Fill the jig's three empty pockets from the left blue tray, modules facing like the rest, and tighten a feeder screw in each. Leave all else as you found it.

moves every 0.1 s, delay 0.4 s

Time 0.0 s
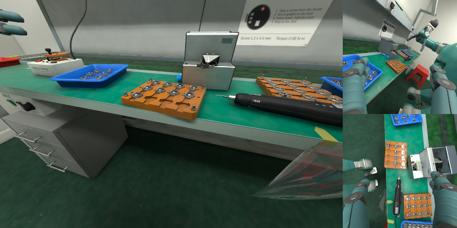C535 R530476296463590524529487595126t500425646i512574647m488574647e617458285 L429484304598507520521461410126t500575645i512426647m488426647e390522232 E507535

hold
R500498500 L500498500
R500492500e497496501 L500492500e501494502
R500484500e496491500 L500484500e503487503
R500478500501500500500e496485499 L500479500501500500500e503482503
R500475500e496481499 L500475500e500480503
R500474500e497479500 L500474500e499479504
R500477500e498481498 L500477500e500481502
R500478500e499480498 L500478500e500481502
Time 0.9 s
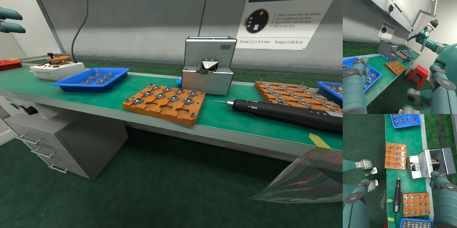C535 R529478296463590524528486595126t500425646i512574647m488574647e615463286 L428486304598507520521462410126t500575645i512426647m488426647e390525233 E507535

R500480500e499482497 L500480500e501482501
R500480500e499482497 L500480500e501481501
R500480500e500481496 L500481500e501481500
R500480500e500481496 L500481500e501481500
R500481500e499482496 L500481500e502481500
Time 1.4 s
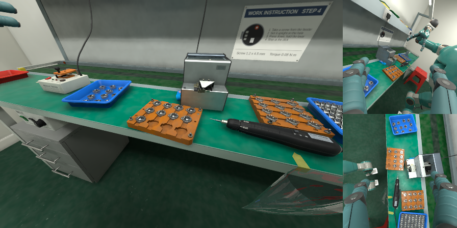C535 R531475296464590525529486595126t500425646i512574647m488574647e616462284 L430483305598507519520462410126t500575645i512426647m488426647e391525237 E507535

R500486500e501485494 L500485500e504482498
R500494500499500500500e501492495 L500493500499500500500e503488497
R500500500 L500500500
hold
hold
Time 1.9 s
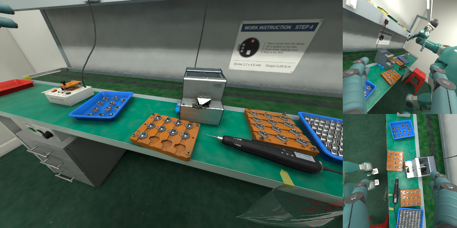C535 R528478290463590524528486595126t500425646i512574647m488574647e612465277 L426486297598507521522462410126t500575645i512426647m488426647e389528228 E507535

hold
hold
B499502499
B496506496
B493513492
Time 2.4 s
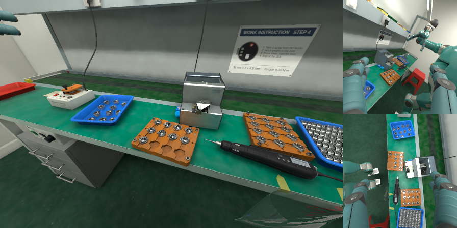C535 R529480294464590524529487595126t500425646i512574647m488574647e613467280 L427488303598507520521461410126t500575645i512426647m488426647e390529233 E507535

B489520487
B486525484
B483530481
B482533480
B482534479
B482533479
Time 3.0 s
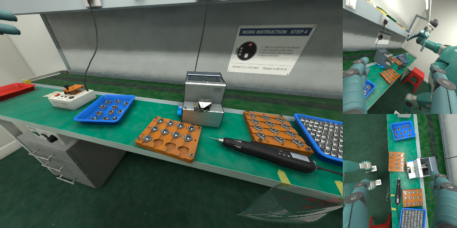C535 R526479292464590524530487594126t500425646i512574647m488574647e609466275 L425487302598507518520461410126t500575645i512426647m488426647e385527233 E507535

B482531480
B484528482
B487523485
B490518489
B494511493
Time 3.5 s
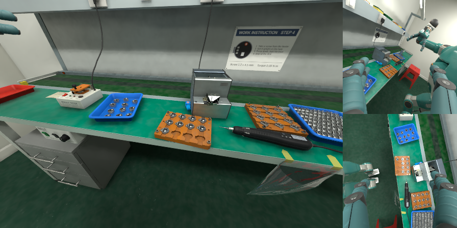C535 R527478289464590524530487594126t500425646i512574647m488574647e610465272 L426486299598507518519461410126t500575645i512426647m488426647e386527231 E507535

B498505497
hold
hold
hold
hold
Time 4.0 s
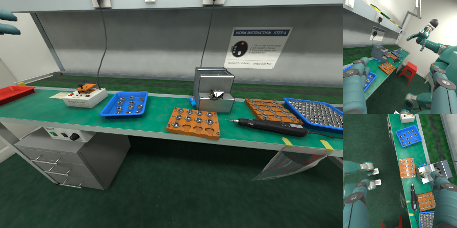C534 R530476292464590524529487595126t500425646i512574647m488574647e615464277 L429485300598507519520461410126t500575645i512426647m488426647e391525231 E507535

hold
hold
E499500
E483498
E455494
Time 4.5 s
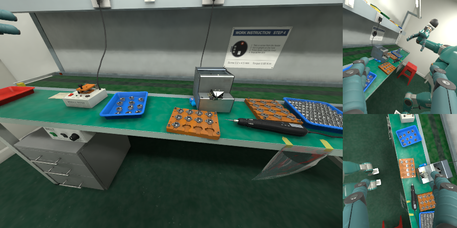C534 R530477292464590524529487595126t500425646i512574647m488574647e615464278 L429485300598507520521461410126t500575645i512426647m488426647e392525231 E507535

E427490
E412488
E421489
E448493
hold
hold
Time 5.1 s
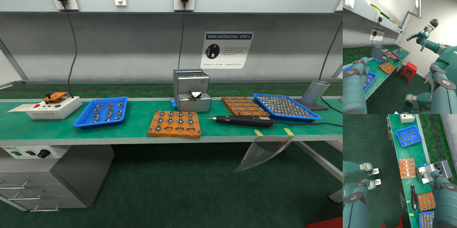C533 R517477297460590517512487598126t500425646i512574647m488574647e603465297 L416485288593507536536461415126t500575645i512426647m488426647e391526213 E492533

hold
hold
hold
hold
hold
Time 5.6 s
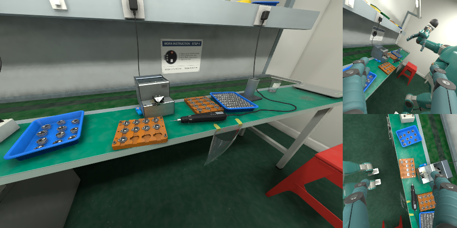C531 R498482300457590506486487598126t500425646i512574647m488574647e581469323 L403490265580507559557461427126t500575645i512426647m488426647e398531187 E482531

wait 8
R501502503499504501500t500504500i500496500m500496500 L501506503498499504500t500496500i500504500m500504500
R502505505498509501500t500512500i500488500m500488500 L502512508496497508500t500488500i500512500m500512500
R504507508497513502500i500489500 L503518512494495511500t500488500i500512500m500512500
R505508510496516502500t500510499i500490499m500490499 L503523514492494514500t500490500i500511500m500511500
R505509511496518502500t500507499i500490499m500489499 L503525515491494516500t500493500i500511500m500511500
R505509511496518502500t500506500i500489500m500489500 L503524515491494516500t500495500i500511500m500511500
R505509511496517503500t500506500i500488500m500488500 L504524515492494515500t500495500i500511500m500511500
R505509511496517503500t500507500i500488500m500487500 L504525515492494515500t500494500i500511498m500511498
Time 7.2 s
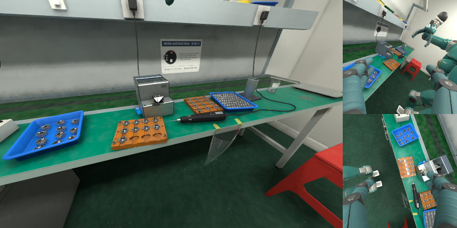C531 R499484303456589509501490600108t500436646i512562647m488562647e584471322 L403497269575522562566464434108t500563646i512438647m488438647e397529185 E482531

R506509511496518502500t500508500i500489500m500489500 L504525515491493516500t500492499i500511493m500511493
R506509511496518502500t500508500i500495500m500495500 L504524515491493516500t500491500i500511490m500511490
R506509512496518503500t500508500i500496500m500497500 L504524516492494516500t500491497i500505493m500505493
R506509512496517503500t500509500i500498500 L504524516492494515500t500491494i500502496m500502496
R506509511496517502500t500503500i500494500m500493500 L504523514492494514500t500491491e493497512
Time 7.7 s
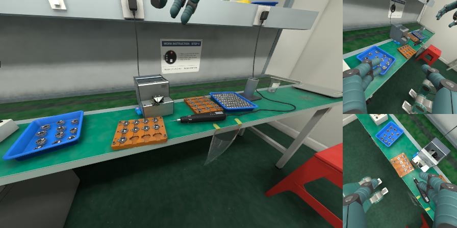C531 R502489310457588517535499594080t500447645i512545646m488544646e590473319 L405511278557552564582477447082t500554646i512455646m488455646e393526184 E482531

R506509510496518502500i500499500m500499500 L503519512493495512500t500495499i500502499m500502499e495499513
R507509510496518502500t500504500i500498500m500498500 L502514509495496509500t500494504i500506498m500506498
R508509510496517502500t500503500i500502500m500502500 L501510506497498506500t500501500i500499500m500499500
R508509510496517503500t500502500m500502500 L501505503499499503500t500498496i500501500m500501500
R508509509496518503500 L500501501t500501495i500497501m500497501
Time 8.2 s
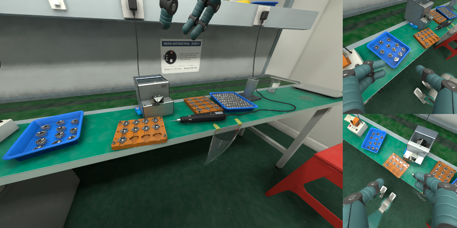C531 R505494316459588524564509576064t500457646i512538647m488537647e595475316 L407525286531574559591494460058t500539639i512464637m488464637e389524189 E482531

R509509508496518502500 Lt500500496
R510509508496517502500
R510509508496517502500 Li500499500m500499500
R510509507496518502500
R510509506496518502500
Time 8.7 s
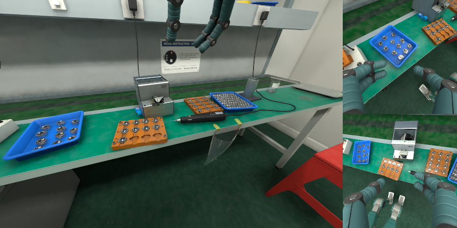C531 R510500322464589530585518549063t500459646i512539647m488539646e599478313 L407529288523579557593500463055t500537637i512465636m488465636e388524191 E482531

R510509505496517503500
R511509506496517503500
R511509505495518502500
R511509504495518502500
R511509504496518502500
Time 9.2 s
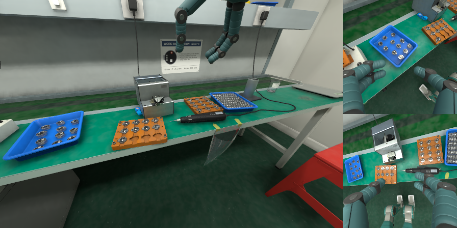C531 R516505325471590534596524517063t500459646i512539647m488539646e602480311 L407529288523578557593500463056t500537636i512464637m488464637e388524191 E482531

R512509503496517502500
R512509502496517502500
R511509502496518502500
R511509501496518502500
R512509500496518502500
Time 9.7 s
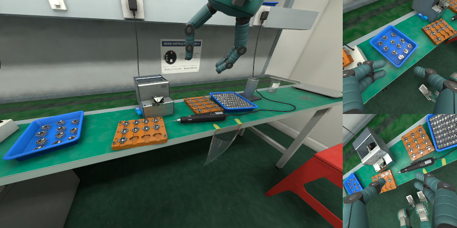C531 R522510328479591535594529482063t500459646i512539647m488539646e605481308 L407529288523578557593500463056t500537636i512464637m488464637e388524191 E482531

R513508500496517502500
R512508499496517503500
R512509498496518503500
R512509498496518502500
R511509498496517502500e507497495
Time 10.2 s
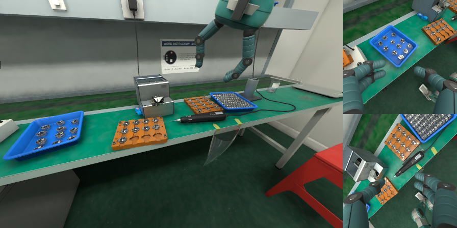C531 R529515329486593533581530449063t500459646i512539647m488539646e608483305 L407529288523578557593500463056t500537636i512464637m488464637e388524191 E482531

R510508498496515502500e509490495
R509507497496513501500e507491496
R507505498497510501500
R505504499498507501500
hold
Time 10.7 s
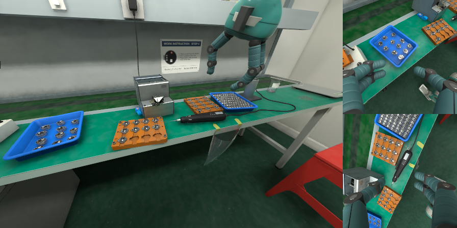C531 R535520328492595530558529424063t500459646i512539647m488539646e613482302 L407529288523578557593500463056t500537636i512464637m488464637e388524191 E482531

R501500500500501500500
R500500500
hold
hold
hold
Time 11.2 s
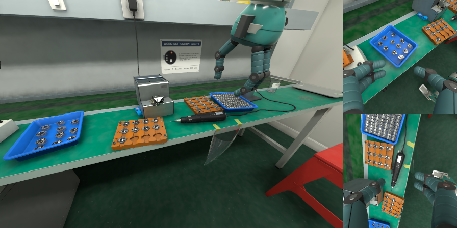C531 R538522327494596527546526415063t500459646i512539647m488539646e614481301 L407529288523578557593500463056t500537636i512464637m488464637e388524191 E482531

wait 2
L502504508496500502500t500492494i500508494m500508494
L503508517491500503500t500488494i500512494m500512494
L504512525487499504500i500511495m500511495
L504515530484499505500i500507498m500507498e490490555
L505516533483499506500i500505500m500505500e493487560
L506516534483500507500t500497500i500505500m500505500e492478557
L505516533484500507500i500499500m500499500e493472555
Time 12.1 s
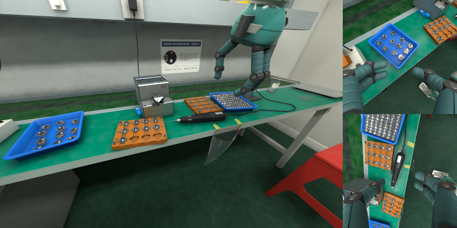C531 R538522327494596527546526415063t500459646i512539647m488539646e614481301 L408531293521584550593499463039t500528631i512472631m488472631e384521203 E482531

L505517533484499506500t500494499i500502499m500502499e499472555
L506518532484499506500t500498500i500503500m500503500e507474555
L506517532484499507500t500498499i500503499m500503499e513475553
L504517525489499505500t500493496i500508497m500508497e516486539
L503517517494500503500t500499500i500501500m500501500
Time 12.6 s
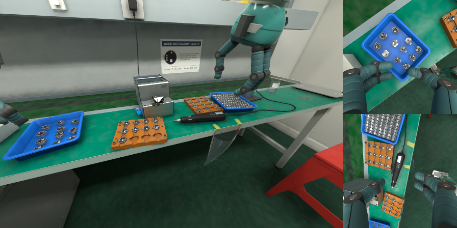C531 R538522327494596527546526415063t500459646i512539647m488539646e614482301 L410541310509597521594499465028t500523630i512478631m488478631e381509234 E482531

L501515509t500496498i500504499m500504499
L501511505500500500500t500503502i500497502m500497502
L501506502t500502502
L500502501
hold
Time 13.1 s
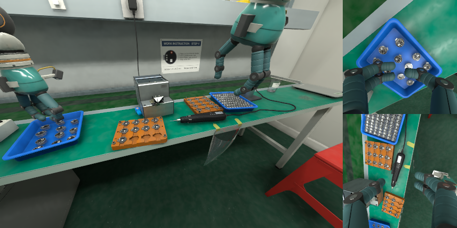C531 R538522327494596527546526415063t500459646i512539647m488539646e614481301 L411550323500600500594500467017t500517628i512484629m488484629e388503253 E482531

hold
hold
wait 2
L500495500
L500491500500498500500
L499491501500491500500
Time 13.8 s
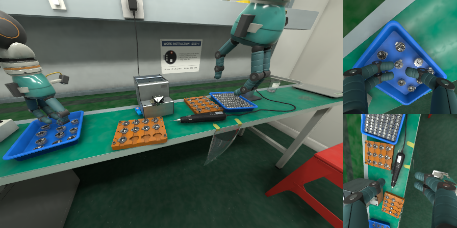C531 R538522327494596527546526415063t500459646i512539647m488539646e614481301 L412552324500600500594500467021t500519630i512482631m488482631e389503253 E482531

L499495501500485500500
L499498501500482500500
L499499501499481500500
L499499501499481500500e498495502
L499499502500482501500
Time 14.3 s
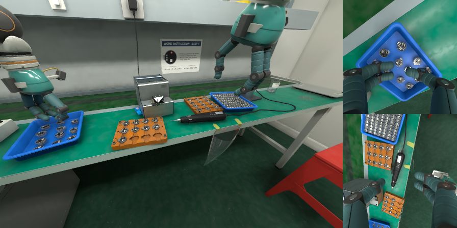C531 R538522327494596527546526415063t500459646i512539647m488539646e614481301 L411549324500600500598500479021t500519630i512482631m488482631e389503254 E482531

L498499502500482501500
L499499501500482500500
L499500501500481500500
L499500501500481500500
L499500501500482500500e498496501
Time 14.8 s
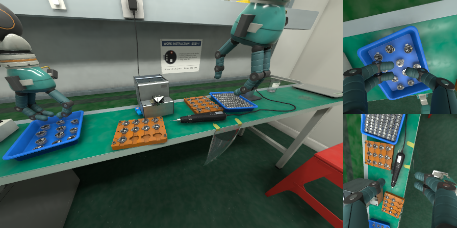C531 R538522327494596527546526415063t500459646i512539647m488539646e614481301 L411548325500600500599500514021t500519630i512481631m488482631e389502254 E482531

L499500501500482500500
L498499502500482500500
L499500501500482500500
L499500501500481501500
L499500501499481501500
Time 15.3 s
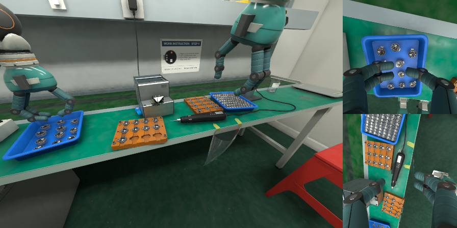C531 R538522327494596527546526415063t500459646i512539647m488539646e614481301 L410548326500600500588500548021t500519630i512481631m488481631e389501254 E482531

L499499502499482500500
L499499502500482500500
L498499501500482500500e497495500
L498500501500482500500
L498500501500481500500
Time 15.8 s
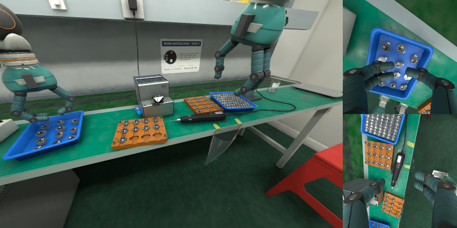C531 R538522327494596527546526415063t500459646i512539647m488539646e614481301 L409548326500600500565500576021t500519630i512481631m488481631e390503255 E482531

L500501501500481500500
L499499501500482500500
L499499501500482501500
L498500501499482501500
L499500502499482500500e499496502
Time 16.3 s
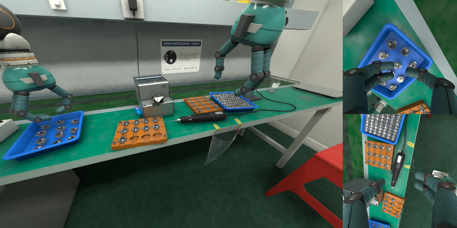C531 R538522327494596527546526415063t500459646i512539647m488539646e614481301 L409548327500600500534500594021t500519630i512481631m488481631e390502255 E482531

L499499502500482500500e496493501
L498499501500481500500
L499500501500481500500
L499501501500482500500
L499500501500482500500
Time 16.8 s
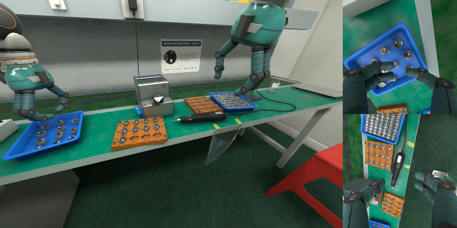C531 R538522327494596527546526415063t500459646i512539647m488539646e614481301 L408548328500600500500500600021t500519630i512481631m488481631e390501256 E482531

L498500501500481501500
L498500501500481501500
L499499501499482500500e500498501
L499499502499482500500e498494502
L499499502500482500500
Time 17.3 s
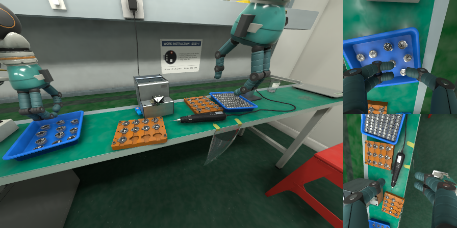C531 R538522327494596527546526415063t500459646i512539647m488539646e614481301 L407548328500600500464500593021t500519630i512481631m488481631e391503256 E482531

L499500501500482500500
L499500501500482500500
L499500501500481500500
L499500501500481500500
L499500501500482501500
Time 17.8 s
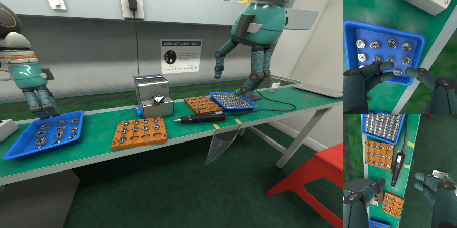C531 R538522327494596527546526415063t500459646i512539647m488539646e614481301 L406547329500600500434500575021t500519630i512481631m488481631e391502257 E482531

L498500501500482501500e499497501
L499500501500482500500e497494501
L498499502500481500500
L499499502499481500500
L499499501500482500500
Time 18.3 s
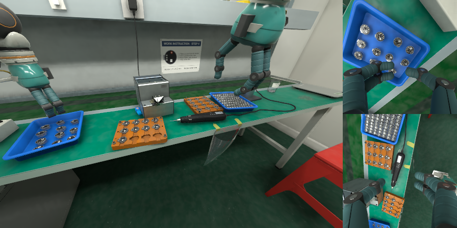C531 R538522327494596527546526415063t500459646i512539647m488539646e614481301 L406547330500600500412500547021t500519630i512481631m488481631e392502257 E482531

L499500501500482500500
L499501501500482500500
L498500502500481500500
L498501502500481500500
L499502502499482500500e499497502
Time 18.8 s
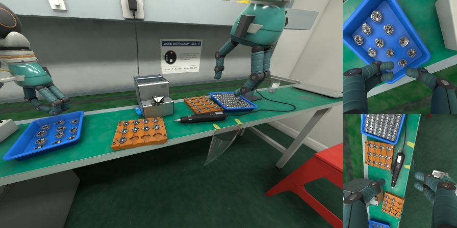C531 R538522327494596527546526415063t500459646i512539647m488539646e614481301 L405547330500600500401500513021t500519630i512481631m488481631e392503258 E482531

L499504501499483500500
L497505502500487501500
L497507503500493500500
L497509503500497500500
L498510503
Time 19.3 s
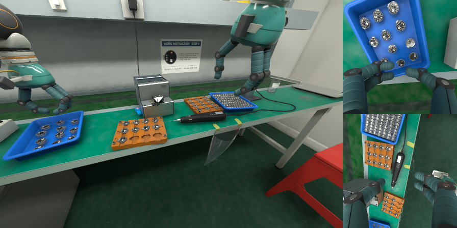C531 R538522327494596527546526415063t500459646i512539647m488539646e614481301 L404548331500600500402500478021t500519630i512481631m488481631e393502258 E482531

L499507501
hold
hold
hold
hold
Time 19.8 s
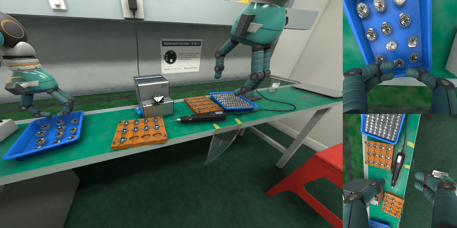C531 R538522327494596527546526415063t500459646i512539647m488539646e614481301 L403552333500600500404500471021t500519630i512481631m488481631e394503259 E482531

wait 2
L501503500
L502505499
L502507498
L502508498
L501509499
L500507500
L500505500
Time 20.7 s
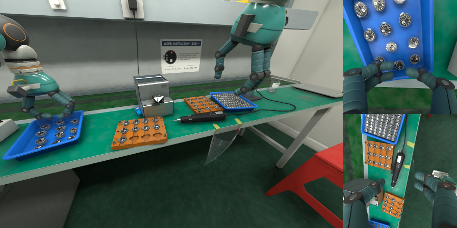C531 R538522327494596527546526415063t500459646i512539647m488539646e614481301 L403554332500600500404500472021t500519630i512481631m488481631e394504258 E482531

L500503500
L500502500
hold
hold
hold
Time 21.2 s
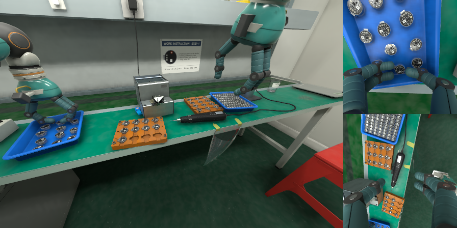C531 R538522327494596527546526415063t500459646i512539647m488539646e614481301 L404557332500600500404500472021t500519630i512481631m488481631e395506258 E482531

Lt500494500i500505500m500505500
hold
Lt500495500i500505500m500505500
Lt500501500i500505500m500501500
Lt500500499i500501499m500502499
Lt500497497i500502498m500503498
Lt500497498i500500499m500502499
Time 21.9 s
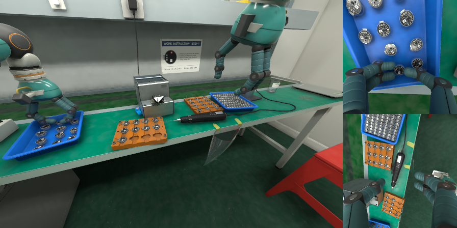C531 R538522327494596527546526415063t500459646i512539647m488539646e614481301 L404558332500600500404500472013t500515630i512485631m488485631e395506258 E482531

Lt500497498i500502499m500503499
hold
hold
L500492500
L501483500
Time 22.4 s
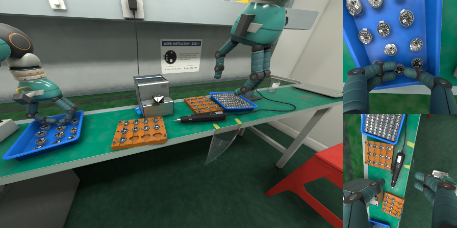C531 R538522327494596527546526415063t500459646i512539647m488539646e614481301 L404558332500600500404500472013t500516629i512486630m488485631e395506258 E482531

L502478500501501500500
L503477499502503500500
L506481497504508500500
L510487495507514500500
L512491494509516500500
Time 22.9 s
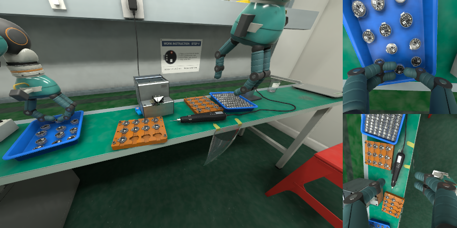C531 R538522327494596527546526415063t500459646i512539647m488539646e614481301 L404553332500600500404500472013t500516629i512486630m488485631e393504258 E482531

L513493495509517500500t500496498
L513494494508517501500
L514494494508516502500
L513495495509516502500
L514495494509516502500
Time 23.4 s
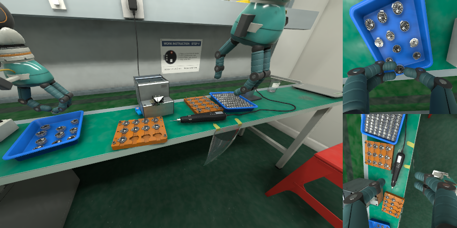C531 R538522327494596527546526415063t500459646i512539647m488539646e614481301 L409544330501599512400501493013t500516629i512486630m488485631e388504252 E482531

L513495494508516503500
L513495495508516504500
L514495495508517504500
L514496494507516505500
L514497494507516505500
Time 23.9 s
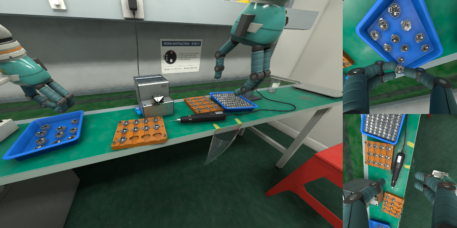C531 R538522327494596527546526415063t500459646i512539647m488539646e614481301 L417541327502596528403495524013t500516629i512486631m488485631e384506245 E482531

L514497495507516506500
L514497495506516506500
L514497495505516507500
L515497494505516507500
L515497494505517507500
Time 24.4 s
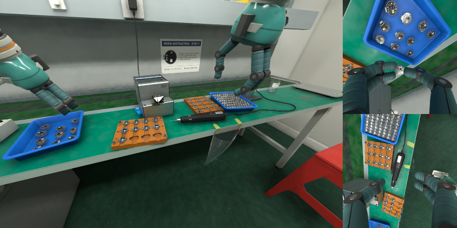C531 R538522327494596527546526415063t500459646i512539647m488539646e614481301 L424539325504592540417481552013t500516629i512486631m488485631e382505241 E482531

L514499494504517508500
L515499495503516509500
L515499495502516509500
L516499495502516508500
L515500495501516508500
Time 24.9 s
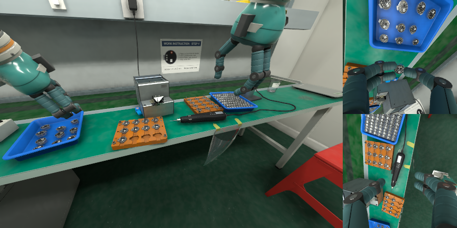C531 R538522327494596527546526415063t500459646i512539647m488539646e614481301 L433537322505588547440465572013t500516629i512486631m488485631e381504240 E482531

L515500495500517509500
L515500495499516509500
L515501495499516508500
L515501495498517508500
L515502495497517509500
